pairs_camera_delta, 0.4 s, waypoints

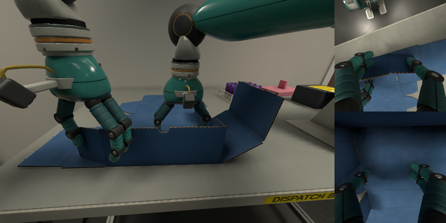R 35 57 341, -1 91 42, -100 2 -6, 89, tips 0 -54 146, 12 52 147, -12 53 147. L -126 58 232, 0 90 44, -95 -13 28, 74, tips 0 47 146, 12 -44 146, -12 -45 147. Base. Head 0 25. Camera 1064, 0 -91 -42

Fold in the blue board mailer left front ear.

R: position x=+0 y=+15 z=+7 rotation rx=-0.3 ry=+0.6 rz=-0.8 grip=+5 thumb thumb_x=+0 thumb_y=+2 thumb_z=+1 index index_x=+0 index_y=+6 index_z=-1 middle middle_x=+0 middle_y=+5 middle_z=-1 | L: position x=+4 y=-4 z=+11 rotation rx=+0.0 ry=+9.5 rz=+5.0 grip=-1 thumb thumb_x=+0 thumb_y=+0 thumb_z=+0 index index_x=+0 index_y=+0 index_z=+0 middle middle_x=+0 middle_y=+0 middle_z=+0 | head pan=-0.1 tilt=+0.0
